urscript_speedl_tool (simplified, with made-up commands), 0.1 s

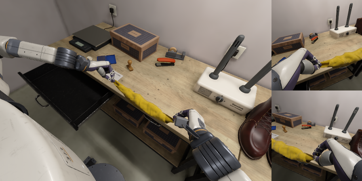R 176 456 229, -33 86 39, 60 -13 79, 0, tips 15 43 124, 23 53 125, 6 54 125, -10 43 56, -22 42 51. L -106 457 445, 45 87 -19, -60 13 -79, 0, tips 14 -45 124, 23 -48 125, 5 -51 126, -10 -43 56, -22 -42 51. Base. Camera 1510, 2 77 64, 100 -3 0

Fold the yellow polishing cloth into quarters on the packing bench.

right: speedl(in_tool([0.002, -0.078, -0.003, 0.18, -0.01, 0.11]), a=5)
right: rq_move(255)
right: set_thumb([0.000, 0.000, 0.000])
right: set_index([0.000, 0.000, 0.000])
right: set_middle([0.000, 0.000, 0.000])
right: set_ring([0.000, 0.000, 0.000])
right: set_little([0.000, 0.000, 0.000])
left: speedl(in_tool([0.003, 0.090, 0.007, -0.19, 0.01, -0.09]), a=5)
left: rq_move(255)
left: set_thumb([0.000, 0.000, 0.000])
left: set_index([0.000, 0.000, 0.000])
left: set_middle([0.000, 0.000, 0.000])
left: set_ring([0.000, 0.000, 0.000])
left: set_little([0.000, 0.000, 0.000])
set_base([0.000, 0.000, 0.00])
